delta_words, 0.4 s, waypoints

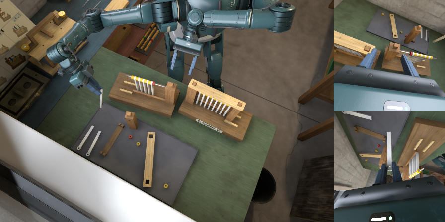R -273 833 439, 50 82 -29, 4 31 95, 15. L 73 807 527, -25 66 -71, -95 -2 32, 68. Base. Camera 1907, 1 92 38, 100 -1 0

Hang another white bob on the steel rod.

R right 36 down 20 away 66 tipaway 6 cw 9 tipright 11 close 15 L right 0 tipaway 0 B500500500
